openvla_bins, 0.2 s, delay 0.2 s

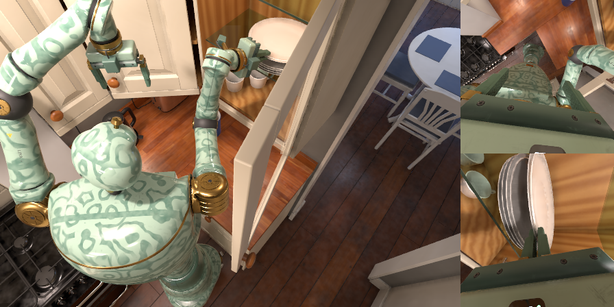R 116 -324 926, 73 -32 61, 26 -69 -67, 5. L -289 -196 780, 0 50 86, 100 -6 4, 110. Camera 1503, 0 -50 -86

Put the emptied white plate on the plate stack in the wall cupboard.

129 130 132 128 128 128 0 128 128 128 128 128 128 255
